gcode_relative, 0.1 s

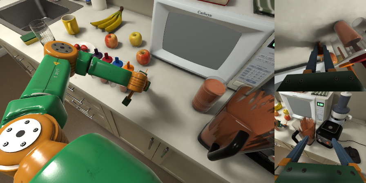R 251 -284 317, 80 27 -54, 29 -95 -4, 80. L 447 241 27, 55 28 -78, -17 96 22, 17. Camera 112 39 521, 47 31 -82, 55 -84 0

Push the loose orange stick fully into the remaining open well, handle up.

T2 G91 G1 X1.6 Y0.6 Z-1.6
